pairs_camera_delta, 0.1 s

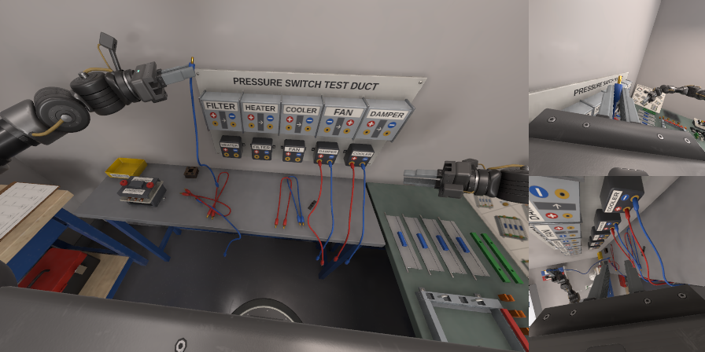R 452 3 553, -75 -9 65, 47 62 63, 28. L -185 -259 434, 94 -33 12, 33 71 -63, 12. Base. Head 6 49. Camera 1533, 0 -66 -75

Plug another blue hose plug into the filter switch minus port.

R: position x=+0 y=+0 z=+0 | L: position x=+0 y=+0 z=+0 grip=-12 | base forward=+0 left=+0 turn_left=+0.0
